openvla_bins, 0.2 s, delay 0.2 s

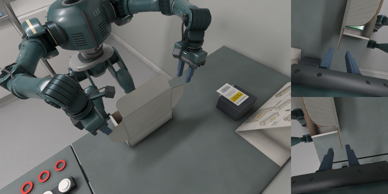R -131 95 541, 26 51 82, 60 58 -55, 33. L 147 -79 644, -3 72 70, -58 -58 57, 33. Base. Camera 701, -11 -63 -77

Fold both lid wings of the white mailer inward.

131 136 138 129 129 127 66 128 137 137 127 127 129 69 128 128 128
